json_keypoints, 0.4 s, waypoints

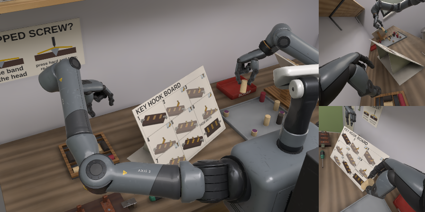R 501 -204 1024, -23 18 -96, 75 66 -5, 9, tips 16 28 123, 25 62 125, 6 45 64, -13 42 57. L 572 360 1024, 0 -21 -98, -32 93 -20, 38, tips 17 -9 124, 27 -84 125, 6 -44 75, -13 -40 66. Base. Camera -441 627 1793, 72 -35 -60, -43 -90 1
{"right": {"points": [528.2, -225.7, 1139.2, 490.0, -213.6, 1025.2, 511.8, -194.2, 1023.7], "thumb": [16.1, 27.9, 123.3], "index": [24.9, 62.1, 125.0], "middle": [5.6, 45.3, 63.9], "ring": [-13.5, 42.3, 57.0]}, "left": {"points": [571.6, 385.5, 1141.1, 562.7, 387.2, 1018.0, 581.3, 333.0, 1029.7], "thumb": [16.9, -8.8, 123.7], "index": [26.9, -83.7, 125.2], "middle": [5.6, -43.9, 74.8], "ring": [-13.1, -40.0, 66.3]}, "base": [0.0, 0.0, 0.000]}

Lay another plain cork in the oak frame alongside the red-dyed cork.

{"right": {"points": [613.6, -121.7, 1192.6, 562.3, -76.8, 1093.4, 579.9, -68.0, 1090.3], "thumb": [18.5, 37.9, 121.2], "index": [23.9, 51.8, 121.6], "middle": [5.6, 45.3, 63.8], "ring": [-13.4, 42.4, 56.9]}, "left": {"points": [580.6, 308.6, 1213.0, 573.6, 277.6, 1093.6, 598.8, 230.9, 1118.6], "thumb": [16.9, -8.9, 123.7], "index": [27.2, -83.8, 125.2], "middle": [5.6, -44.2, 74.7], "ring": [-13.3, -40.3, 65.8]}, "base": [0.1, 0.0, 0.000]}
